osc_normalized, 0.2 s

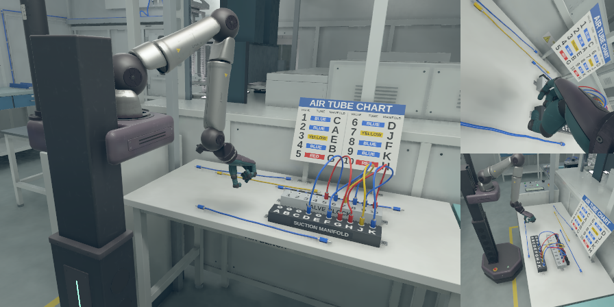R 390 -219 107, 3 -25 -97, 96 -25 10, 14, tips 18 27 107, 18 68 108, 6 43 75, -10 41 66, -22 39 59. Base. Camera -620 -611 554, 87 39 -29, 41 -91 2

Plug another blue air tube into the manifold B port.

[-0.082, 0.351, -0.145, 0.181, 0.029, 0.133, 0.71, 0.000, 0.000, 0.000, 0.000, 0.000, 0.000, 0.000, 0.000, 0.000, 0.000, 0.000, 0.000, 0.000, 0.000, 0.000, 0.000, 0.000, 0.000]
